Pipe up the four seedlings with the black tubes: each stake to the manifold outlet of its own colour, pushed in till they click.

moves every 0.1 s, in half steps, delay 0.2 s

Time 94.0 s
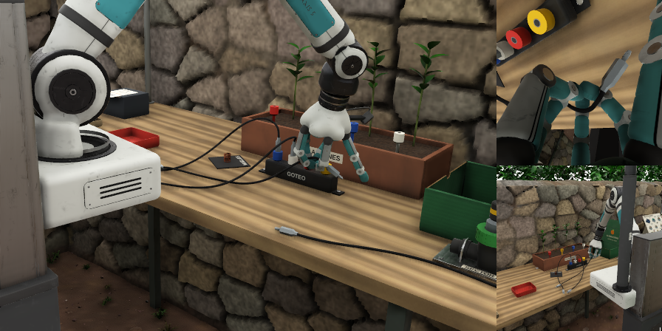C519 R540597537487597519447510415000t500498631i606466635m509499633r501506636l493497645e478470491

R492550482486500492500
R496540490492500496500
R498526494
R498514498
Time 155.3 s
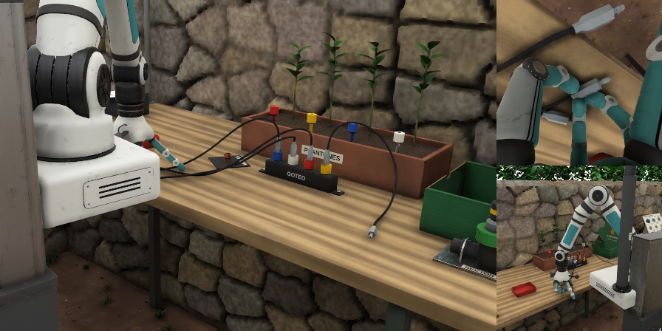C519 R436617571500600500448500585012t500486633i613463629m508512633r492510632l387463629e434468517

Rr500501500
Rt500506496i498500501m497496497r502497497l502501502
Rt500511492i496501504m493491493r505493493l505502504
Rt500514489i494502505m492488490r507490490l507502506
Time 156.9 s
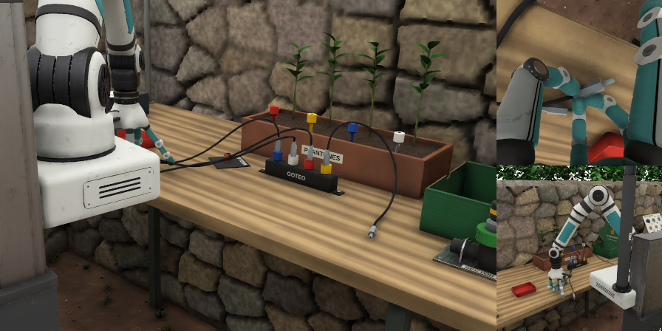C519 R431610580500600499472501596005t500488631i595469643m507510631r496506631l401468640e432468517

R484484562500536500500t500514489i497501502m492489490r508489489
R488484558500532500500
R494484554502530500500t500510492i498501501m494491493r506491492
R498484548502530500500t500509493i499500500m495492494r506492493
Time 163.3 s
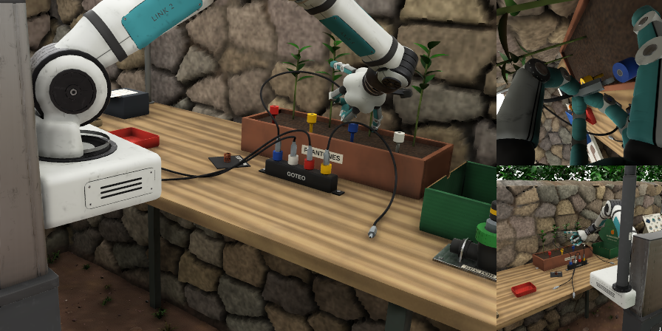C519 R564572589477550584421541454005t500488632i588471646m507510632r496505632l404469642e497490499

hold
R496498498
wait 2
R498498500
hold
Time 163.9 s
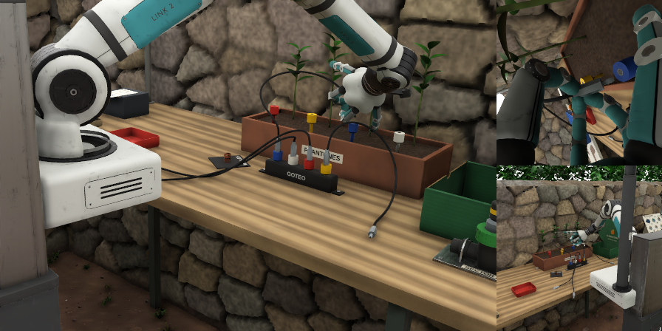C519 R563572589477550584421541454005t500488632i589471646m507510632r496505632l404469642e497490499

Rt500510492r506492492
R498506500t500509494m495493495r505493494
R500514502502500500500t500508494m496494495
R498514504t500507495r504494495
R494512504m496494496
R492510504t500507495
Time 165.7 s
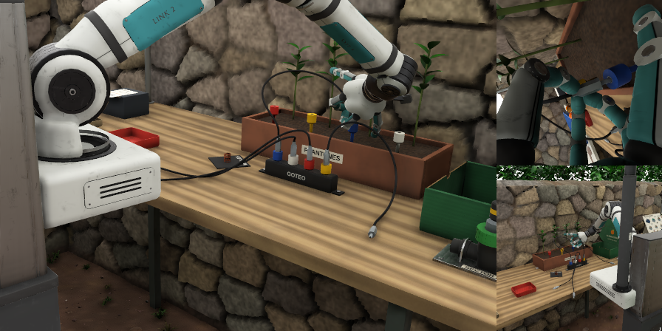C519 R565575589477550584422543454006t500487633i589471646m506511633r495505633l404469642e499492499

R514504486496500492500
R510508490
R506512492
R504512494498502498500
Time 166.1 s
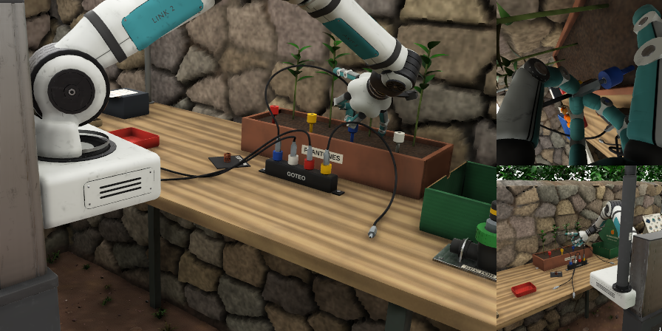C519 R567575586480553582425545452006t500487633i589471646m502512633r493504632l404469642e499492498

hold
R502504494500500498500
hold
hold
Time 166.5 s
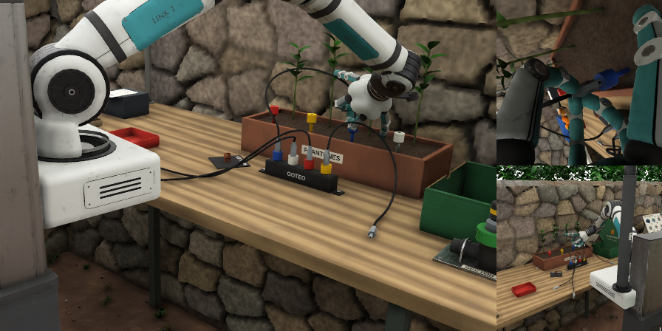C519 R568576586481554582425545452007t500487633i589471646m502512633r492504632l404469642e499492498

hold
Rt500512491i502499499m499489492r510493492l499499499
R504504494t500520482i504498497m495483484r515487484l498499498
Rt500527471i503499498m490477474r519481474l498499499
Ri501500499l501501501
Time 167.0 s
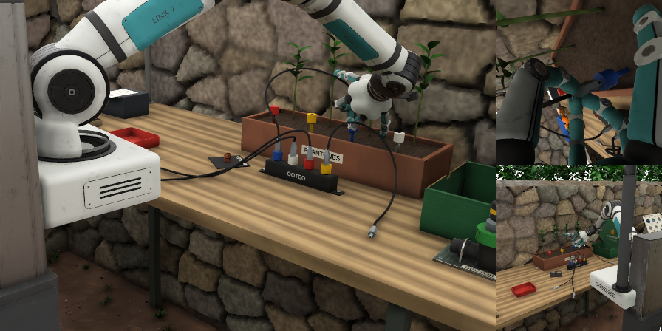C519 R568576586481554582425546452007t500487633i590471645m501512633r492504632l403469642e499492498

Ri499501501l503501502
Rt500525473i498501501m492477476r520481474l501500500
hold
Ri498500501l501500500
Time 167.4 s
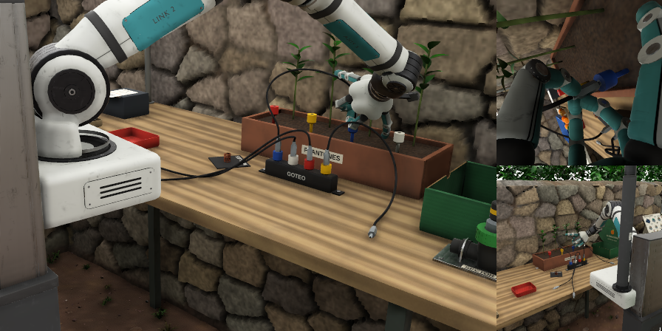C519 R568576586481554582425546452005t500489631i591471644m499511631r491503632l404469642e499492498

Rl503501502
Rl510503504
Rl514505506
Rl527509510
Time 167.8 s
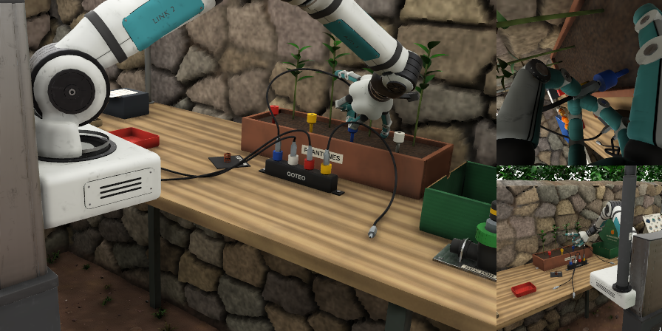C519 R568576586481554582425546452005t500489631i590471645m499511631r491503632l405469643e499492498

Rl527509508
Rl528509506
Rl528509503
Rl528509500
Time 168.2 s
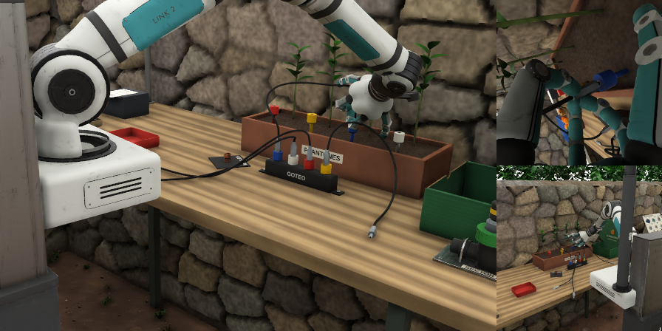C519 R568576586481554582425546452005t500490631i589471645m499511631r491503631l430477652e499492498

Rl528509498
Rl526508496
Rm493478477l523507495
hold
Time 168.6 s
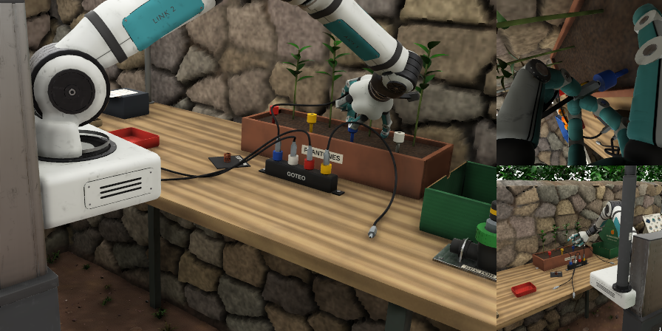C519 R568576586481554582425546452005t500490631i589471645m498511631r491503631l461487653e499492498

hold
hold
hold
hold
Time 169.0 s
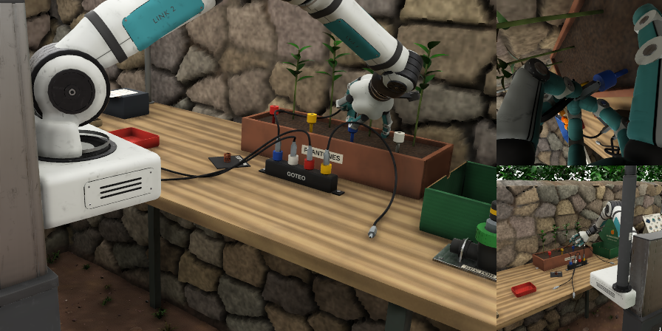C519 R568576586481554582425546452004t500491630i589471645m498512631r491503632l477493649e499492498

Rl517505495
Rl518506494
Rl518506493
Rl512504494
hold
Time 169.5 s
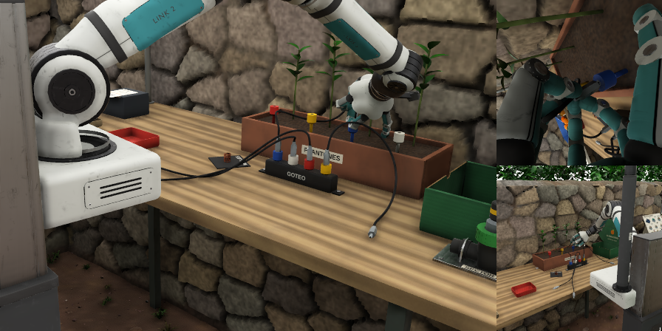C519 R568576586481554582425546452004t500491630i589471645m498512631r491503632l488496647e499492498

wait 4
R498506500
hold
R500508502
R500510504
R498516504
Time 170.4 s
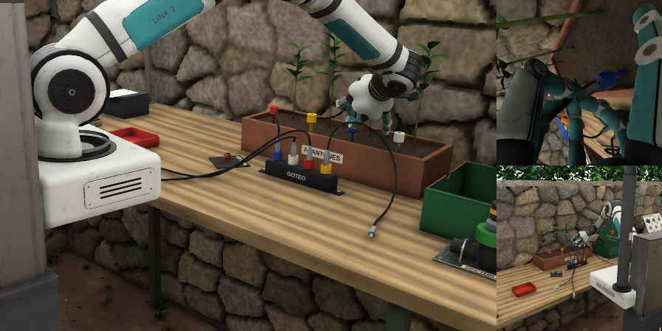C519 R568576586481554582425546452004t500492630i589471645m498512631r491503632l490497646e499492498

R498522504
R498528502
R498532502
R498536502
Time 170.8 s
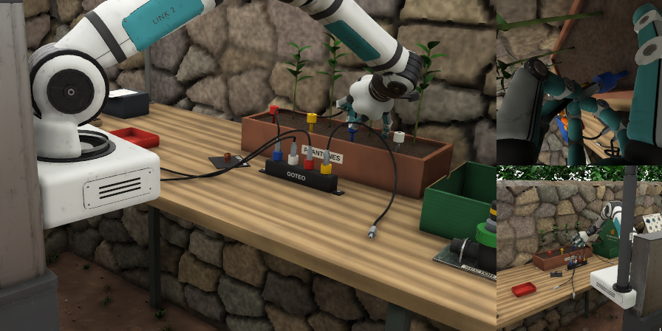C519 R569576586481554582425547452005t500491630i589471645m497512630r490502631l491496646e500493499

R496538502
R496538502
hold
R496538504
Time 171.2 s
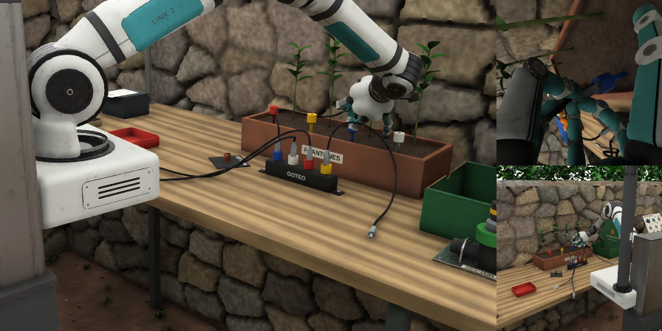C519 R569577586482554582426547453005t500491629i589471645m497511630r490501631l491495646e500493499

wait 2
R496538506
R494540508
R494542508
R492544508
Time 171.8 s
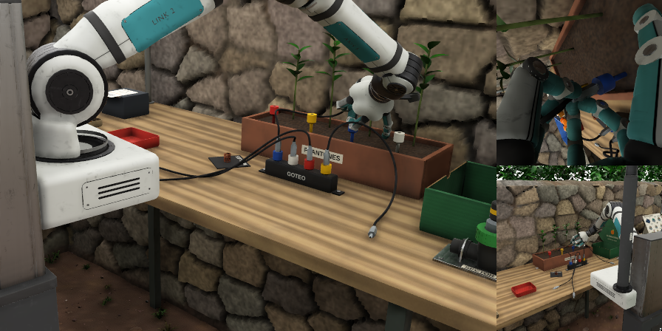C519 R569577586482554582426547453005t500491629i589471645m497511630r489501630l491495646e500494499

R496540506
R496544504
hold
hold
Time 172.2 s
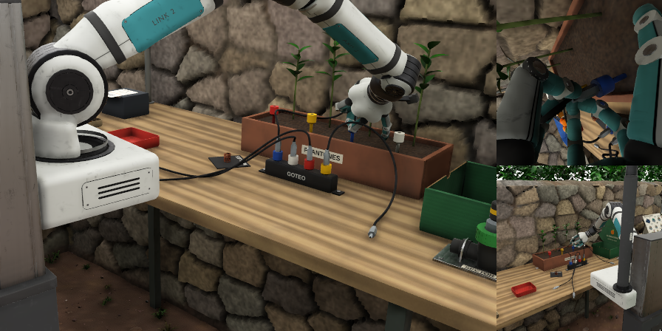C519 R569578587482554582426547453005t500491629i589471645m497511629r489501630l491495646e500494499

R496536504
R496528504
R496518502
R496508502
R496500502
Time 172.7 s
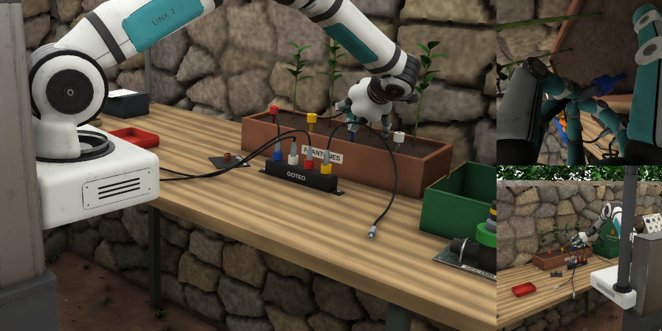C519 R569578587482554582426547452005t500491629i589471645m497511630r489501630l491495646e500494499

R498494500
R498492500
hold
hold
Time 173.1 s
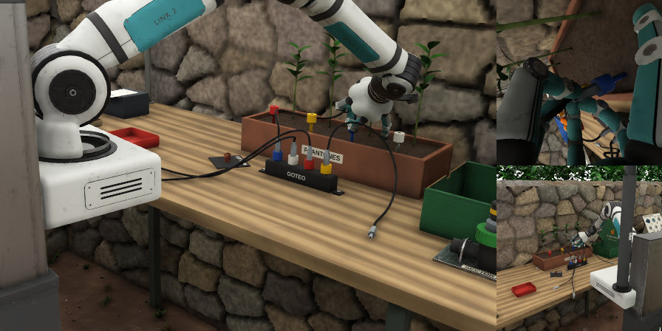C519 R569578587481555582425546452005t500491629i589471645m497511630r490501631l491495646e499493499

Rt500506494i521493486m503489496r511497495l457488510
R498492498t500494502i516495490m498481487r516490486l407472493
Rt500504494i508498496m494476478r520485476l413473491
Rt500508492i494502504l447483486
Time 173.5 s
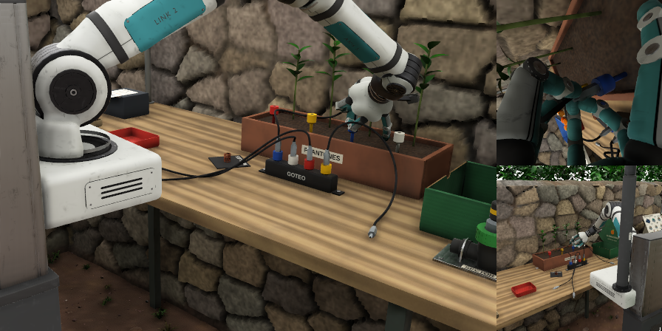C519 R568577587481554582425546452006t500490630i598468640m498511630r490502632l475491652e499493499

Rt500510489i494502504m491480480r518488479l487495493
R512492494t500506491i494502504m492484485r515492485l499500499
Rt500505491i494502503m488480487r518489487l504501502
Rt500507489i493502504m490482490r517492491l505502503
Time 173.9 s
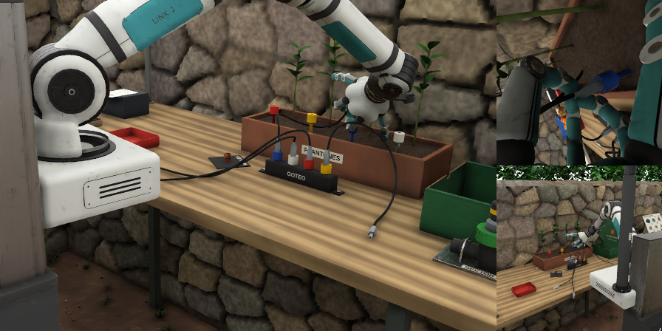C519 R566577588480554582425546452001t500487631i599468640m500504627r494495627l406469643e499493499

R512490494t500504492i493502504m492485493r515495494l507502503
R512490492t500502494i493502503m496489493r514499495l506502503
R512486488t500500498i494502503m498491495r512503499l505502502
R512478480t500498500i497501501m500493496r510506501
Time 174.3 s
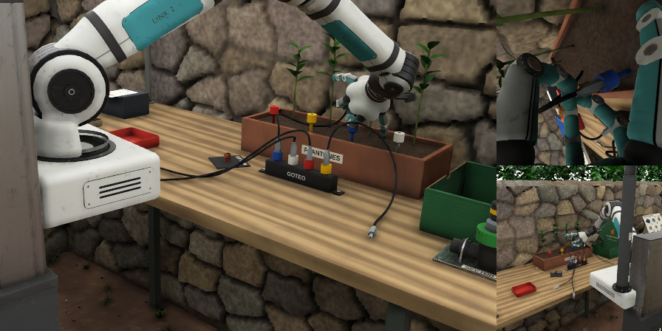C519 R567577587480554582425546452006t500483630i591470645m497502633r493490629l412471646e499492499

R514460466t500496501i497501501m501495497r508507502
R516442452t500506502i518494489m510508498r496520501l481494489
R516426442t500503503i518494490m512511497r492524499l473491483
R512428442t500500501i524492484m511512497r490528498
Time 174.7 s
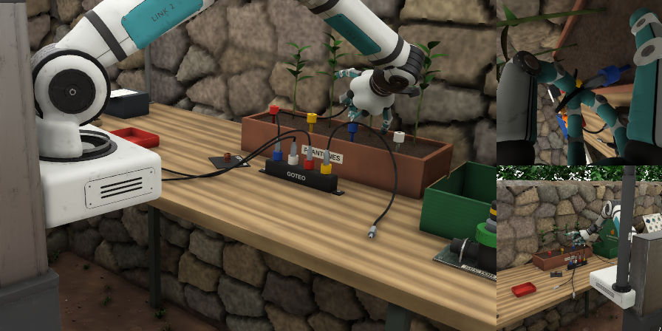C519 R568573585480554582425546452007t500480630i586472646m500507638r494496634l415473647e498490497

R508442456t500496500m506507497r494514499
R506460470t500496500m503503498r498503500l495498495
R502478486r501496501
hold
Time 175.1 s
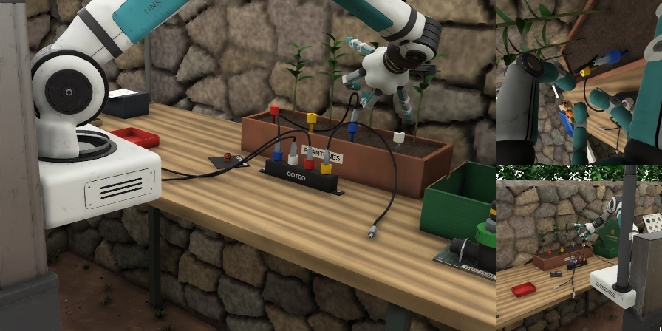C519 R572558572481554582425546453028t500480632i611464631m512517633r486521632l389464631e495484491

Rl499500499
hold
hold
hold
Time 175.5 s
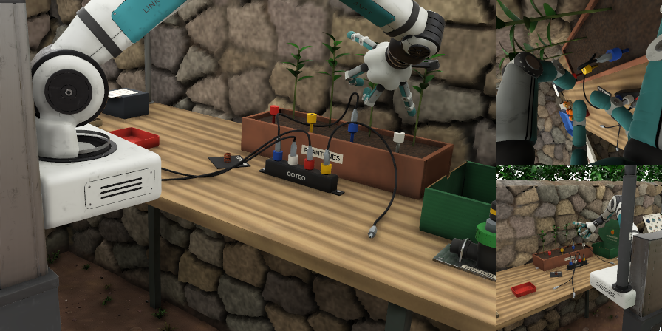C519 R572556572481554582425546452027t500479633i612463630m513517632r487518633l387463629e495483490

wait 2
R498496498
R498486498e502490500
R498474498e502476500
R498462498e502466502
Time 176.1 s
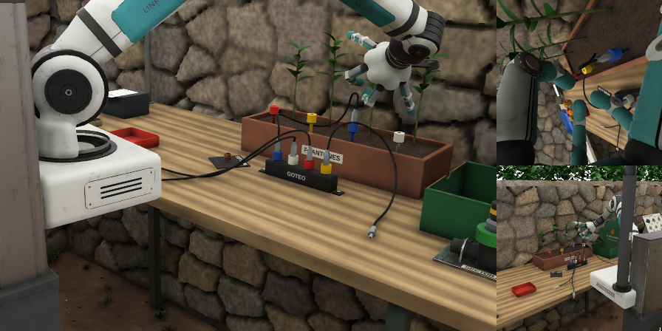C519 R572556572481554582425546452027t500479633i612463630m513517632r488517633l387463629e495483490

R498456498e502462500
R498446498e500458500
R498448498e500458500
R498454498e502460502
